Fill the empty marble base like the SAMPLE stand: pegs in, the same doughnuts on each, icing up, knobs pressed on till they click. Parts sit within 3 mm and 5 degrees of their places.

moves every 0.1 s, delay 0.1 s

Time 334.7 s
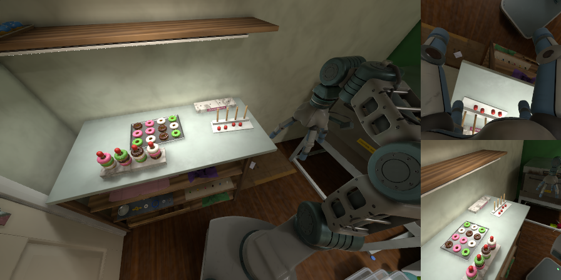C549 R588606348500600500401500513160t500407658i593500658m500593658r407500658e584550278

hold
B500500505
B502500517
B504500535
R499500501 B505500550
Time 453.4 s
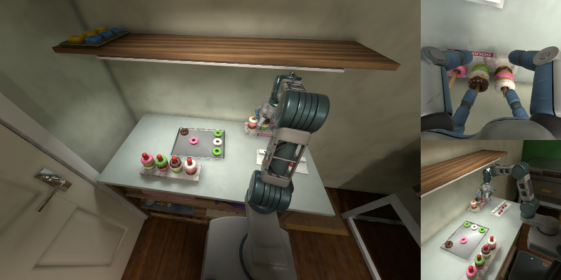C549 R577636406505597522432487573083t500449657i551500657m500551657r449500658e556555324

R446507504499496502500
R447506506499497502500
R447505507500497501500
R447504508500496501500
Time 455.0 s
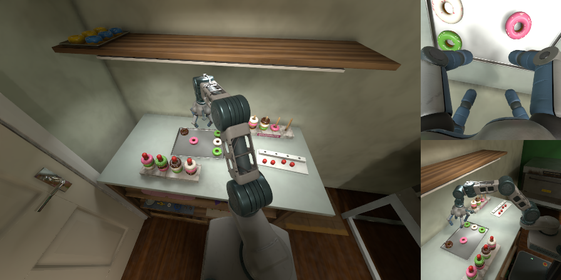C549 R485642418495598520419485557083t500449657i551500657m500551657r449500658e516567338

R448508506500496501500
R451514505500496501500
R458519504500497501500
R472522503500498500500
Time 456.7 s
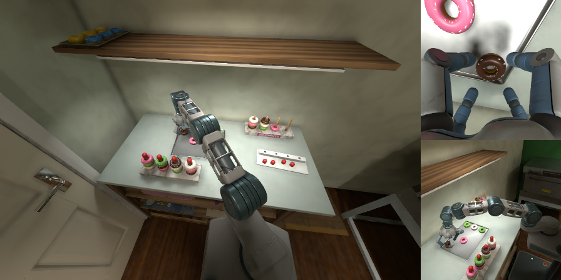C549 R456666423493598519415485551072t500455658i546500658m500546658r454500658e495595348

R500510500t500506500i495500500m500494500r505500500
R500503500t500506500i495500500m500494500r505500500
Rt500506500i495500500m500494500r505500500
R500500500t500501500i495500500m500498500r505500500
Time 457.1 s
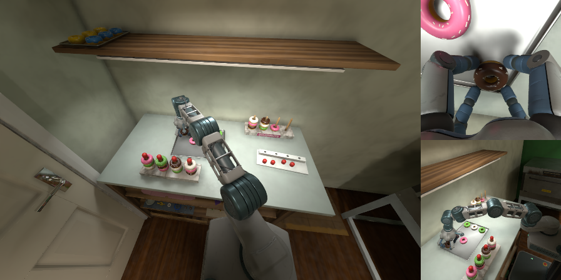C549 R456671423493598519415485551057t500463658i539500658m500539658r460500658e495597349

Ri495500500m500499500r505500500
Rt500502499i498500499m500496499r502500499
Rt500506498i494500498m500491497r506500498
Rt500509498i490500497m500488496r510500497
R500498500t500508498
R500486500i491500497
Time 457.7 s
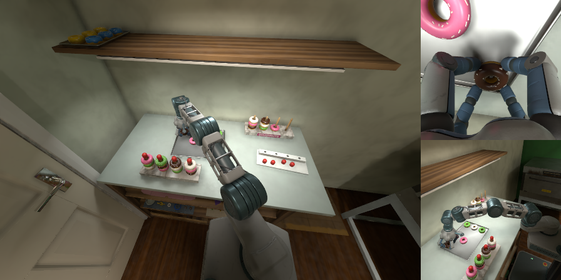C549 R456671423493598519415484551052t500465657i535500657m500537658r464500657e495597348

R501473500
R505471500
R512476501500501500500
R526481504500502500500
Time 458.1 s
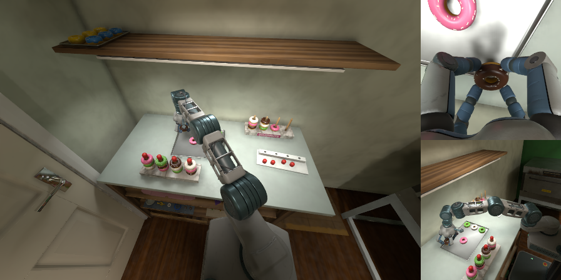C549 R457661423493598519415484551051t500466657i535500657m500536657r465500657e496594348

R540482506500503500500
R549482509500504499500
R551483509500504499500
R552485510500504499500
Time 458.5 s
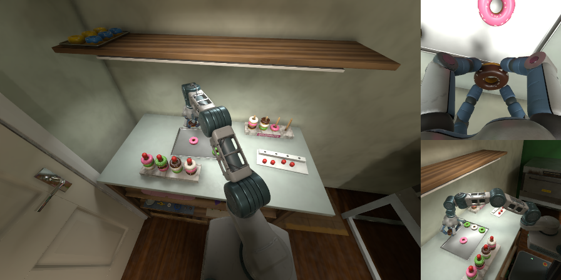C549 R474654426495598520418484555050t500466657i534500657m500536657r465500657e505584348

R554484510500504499500
R553485510500504500500
R552485509500503500500
R553485509499504499500
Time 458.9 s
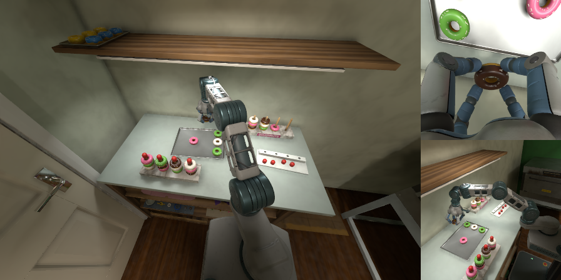C549 R494648430496598520421485559050t500467657i534500657m500535657r465500657e517578348

R553485509499504499500
R553487508500504499500
R554487507500504499500
R554487505500504500500
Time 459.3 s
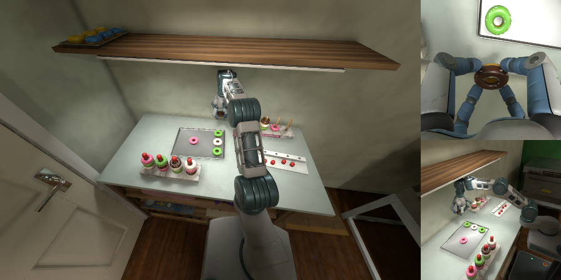C549 R517642434498598520424486563049t500467657i534500657m500535657r466500657e529576349

R554489505500504500500
R555489503500504499500
R554490502500503499500
R554490501500503499500
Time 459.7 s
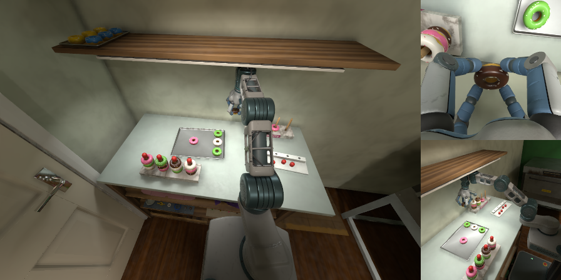C549 R543636436500598520428486568049t500467657i534500657m500535657r466500657e541576351

R555491499500504499500
R555493497500504499500
R555494495500504499500
R555495493500504499500
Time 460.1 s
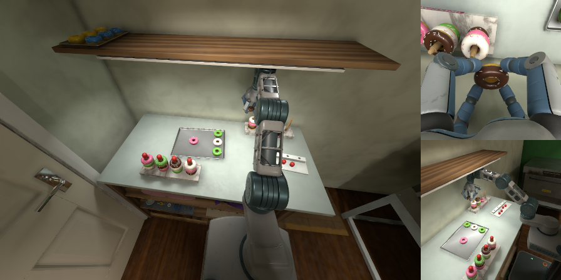C549 R567633436503598520432487572049t500467657i534500657m500535657r466500657e553577352

R555497491500504499500
R554499489500504499500
R554500488500504499500
R552503486500503499500e524503494
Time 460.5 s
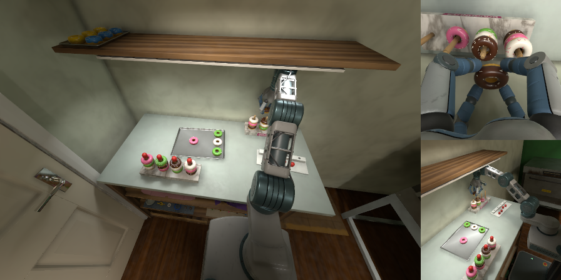C549 R590632431505598520436488576049t500467657i534500657m500535657r466500657e566579350

R547506485500503499500e520502493
R535508488500503499500e514500494
R523509491e508499496
R511506496500501500500
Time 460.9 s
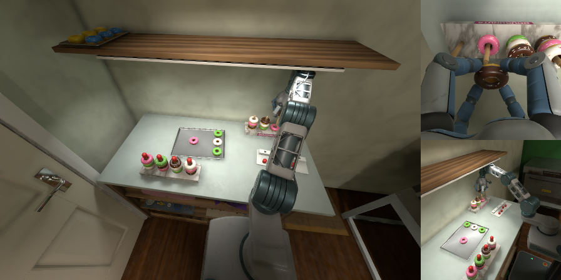C549 R608634426507598519439489578048t500467657i534500657m500535657r466500657e575579348

hold
hold
hold
R500508500
R501517501
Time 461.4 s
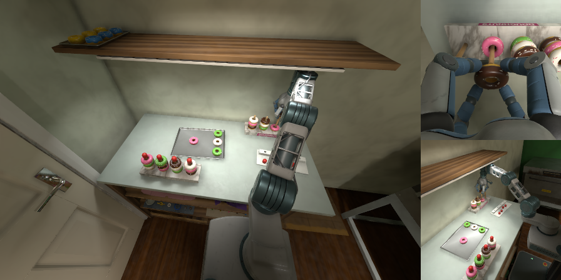C549 R610636425507598519439489579048t500467657i534500657m500535657r466500657e576579347

R501526501500500501500
R501531500501500503500m500492498r508500497
R501533500501500504500
R501531500501500504500
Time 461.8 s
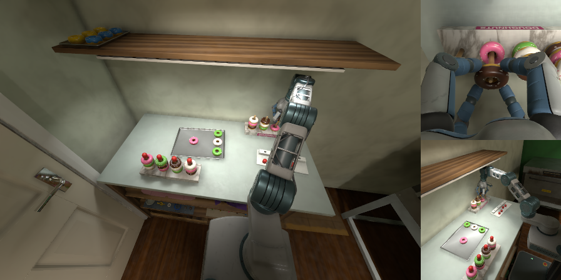C549 R610646426505598519440488579048t500467657i534500657m500535657r466500657e577580348

R500525500
R500517499
R500508500
hold
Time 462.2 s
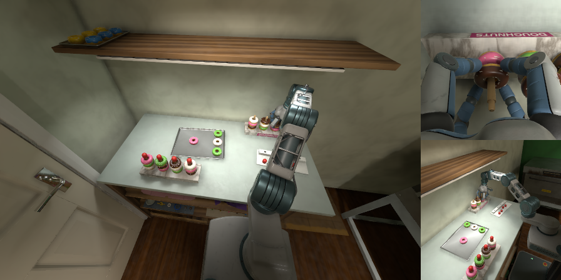C549 R610657426502598520440485579048t500467657i534500657m500535657r466500657e579583348

hold
hold
R500501500500500501500t500503499i495500499m500494499r506500498
Rt500501500i498500500m500498500r502500500
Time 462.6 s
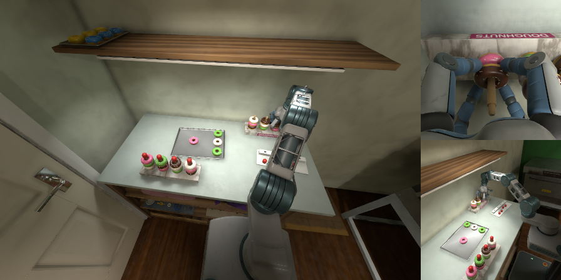C549 R610657426502598520440485579048t500467657i534500657m500535657r466500657e579583348

Rt500499500i501500500m500501500r499500500
R500498499t500497500i503500500m500503500r497500500
R499487500499500498500t500495500i505500500m500505500r495500500
R499473500499500496500t500483500i516500500m500517500r483500500
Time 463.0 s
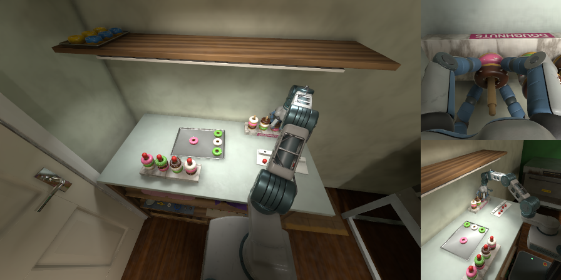C549 R610657426501598520440484579052t500465657i535500657m500536658r465500657e579583348

R498462500500500496500t500485500i514500500m500514500r485500500
R498460498500500496500
R496470488498500498500i504500500
R491481476497500500500r499500500
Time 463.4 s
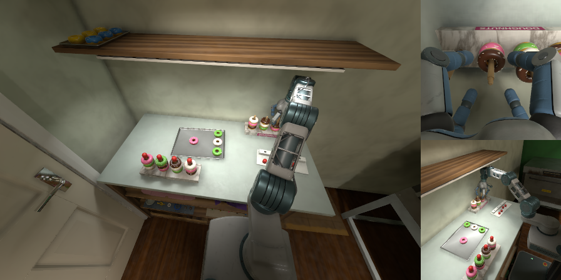C549 R610643425506598520440488579082t500449657i550500657m500551658r450500657e576579347

R487486463497500500500
R484487454497500501500
R482490450496500501500
R483494450495501502500
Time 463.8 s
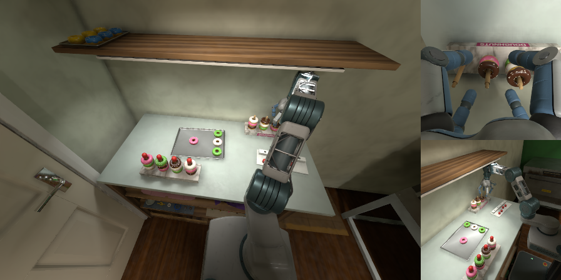C549 R605636411506598517439490579084t500449657i551500657m500552658r449500657e568566336

R482498450495501502500e475480470
R481501450495500502500
R479500450495500501500
R479497450495500501500
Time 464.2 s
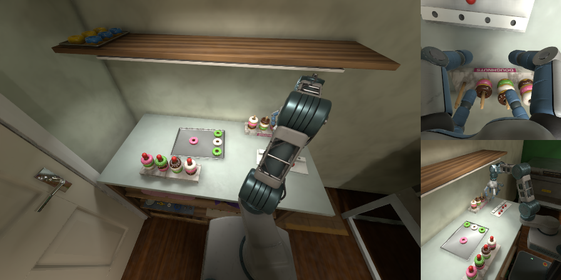C549 R597635389504599511440493580084t500449657i551500657m500552658r449500657e557556322

R479495450495500502500
R479495451495500502500
R480496451495500502500
R481496453495500502500
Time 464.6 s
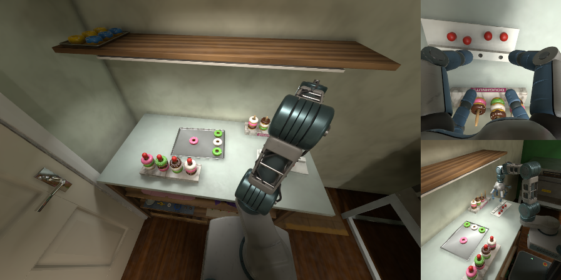C549 R588633368502600506440497580084t500449657i551500657m500552658r449500657e546551307

R485498461
R490499472497500501500
R495500486
hold
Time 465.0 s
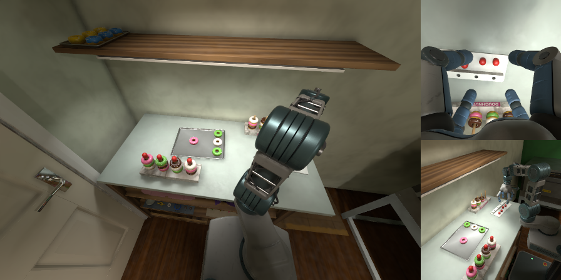C549 R582632351501600502440499580084t500449657i551500657m500552658r449500657e537550296

R500500499
hold
R500500500
B498500506
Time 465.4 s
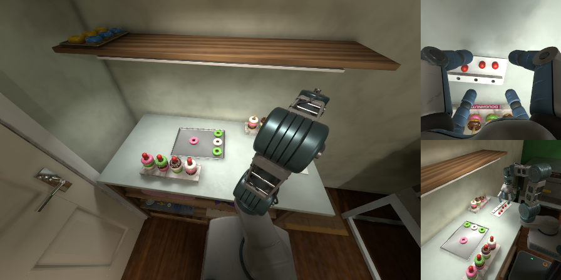C549 R581632350500600501440500580084t500449657i551500657m500552658r449500657e537550295

B496500518
B493500531
B490500543
R499500500 B487499552
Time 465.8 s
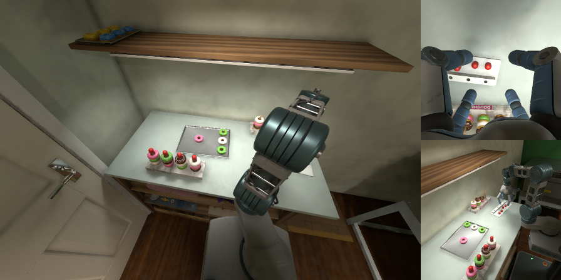C549 R581633350500600500440500580084t500449657i551500657m500552658r449500657e538550296

B485499560
B484499566
B483499570
B481499574
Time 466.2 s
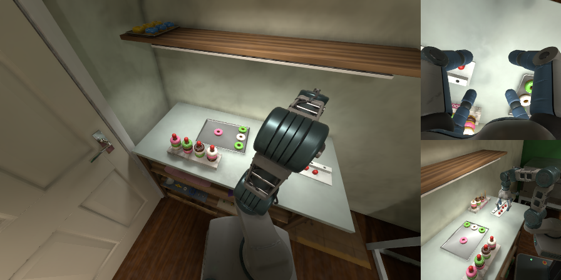C549 R581633350500600500440500580084t500449657i551500657m500552658r449500657e538550297

B481499574
B482499573
B483499570
R500500500 B484499564
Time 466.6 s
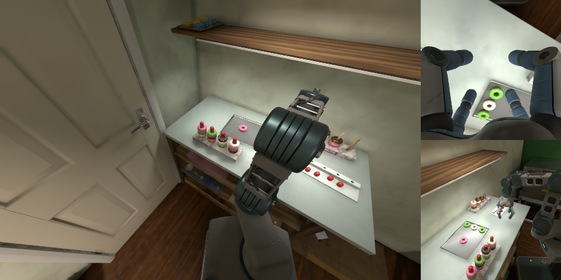C549 R581633350500600500440500580084t500449657i551500657m500552658r449500657e538550297

B486499556
B488499547
B491499536
R501500500 B494500524
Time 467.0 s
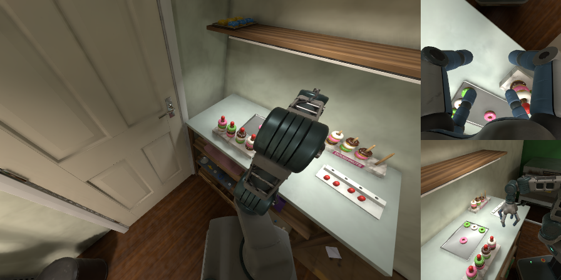C549 R581632350500600500440500580084t500449657i551500657m500552658r449500657e537550296

B497500512
R502500500 B496500500
B489500486
B477500470
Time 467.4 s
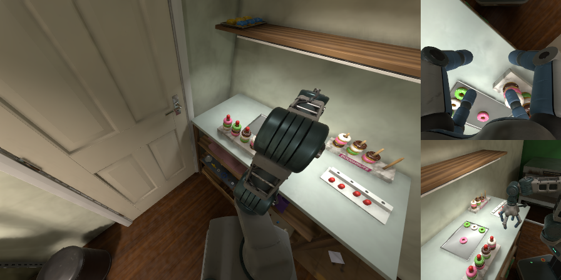C549 R581633350500600500440500580084t500449657i551500657m500552658r449500657e536550295

R501499498 B465501455
R501499498500501500500 B456502443
B450503436
B446503432
